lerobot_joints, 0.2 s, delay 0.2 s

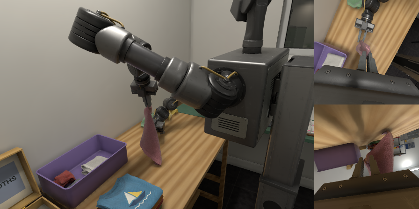R joints 65 16 -102 71 -15 39 50, 501 80 80, -25 92 -30, -96 -26 0, 18. L joints 125 31 -115 128 -49 11 -61, 448 121 308, 12 -32 -94, -94 -35 0, 5. Torso joints 757. Base. Camera -161 784 662, 59 -71 -37, -78 -63 -4
{"right_j1.pos": 64.8, "right_j2.pos": 15.8, "right_j3.pos": -101.5, "right_j4.pos": 70.5, "right_j5.pos": -15.2, "right_j6.pos": 39.1, "right_j7.pos": 49.5, "right_grip.pos": 16, "left_j1.pos": 125.1, "left_j2.pos": 31.0, "left_j3.pos": -114.9, "left_j4.pos": 127.7, "left_j5.pos": -49.0, "left_j6.pos": 10.9, "left_j7.pos": -60.7, "left_grip.pos": 4, "t1.pos": 757.1, "forward.pos": 0.0, "left.pos": 0.0, "turn_left.pos": 0.0}

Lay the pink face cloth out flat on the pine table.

{"right_j1.pos": 64.7, "right_j2.pos": 15.9, "right_j3.pos": -101.6, "right_j4.pos": 70.4, "right_j5.pos": -15.2, "right_j6.pos": 39.2, "right_j7.pos": 49.5, "right_grip.pos": 13, "left_j1.pos": 125.1, "left_j2.pos": 31.0, "left_j3.pos": -114.9, "left_j4.pos": 127.7, "left_j5.pos": -49.0, "left_j6.pos": 10.9, "left_j7.pos": -60.7, "left_grip.pos": 5, "t1.pos": 757.1, "forward.pos": 0.0, "left.pos": 0.0, "turn_left.pos": 0.0}
